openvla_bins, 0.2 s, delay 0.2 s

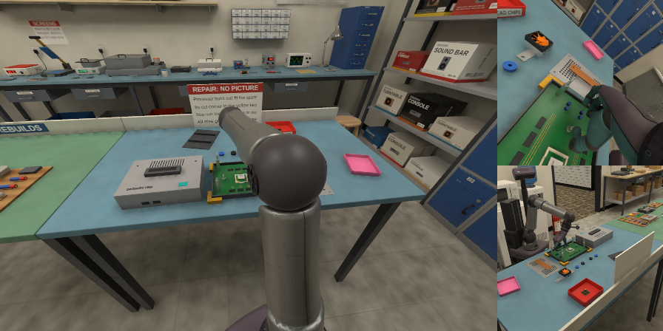R 58 11 695, -1 80 60, 99 -8 11, 29, tips 16 17 107, 16 77 107, 6 43 74, -10 40 66, -22 39 59. Base. Head -24 37. Camera 1341, 0 -80 -60

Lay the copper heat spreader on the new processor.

165 127 134 128 129 128 78 128 128 128 128 128 128 128 128 128 128 128 128 128 128 128 128 128 128 128 128
